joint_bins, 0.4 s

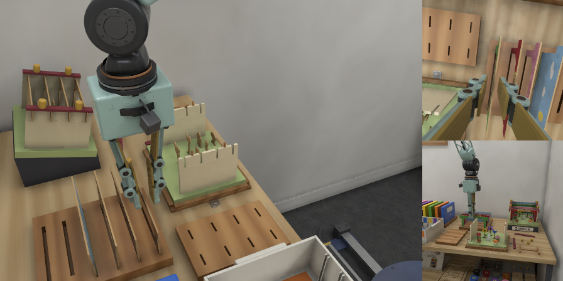R joints 19 54 94 0 33 71, 821 -270 121, -1 0 -100, 100 0 -1, 23. Torso joints 237. Base. Camera 921 273 639, -32 -74 -59, -92 40 1

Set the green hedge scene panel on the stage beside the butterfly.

128 130 128 128 126 128 33 128 128 128 128
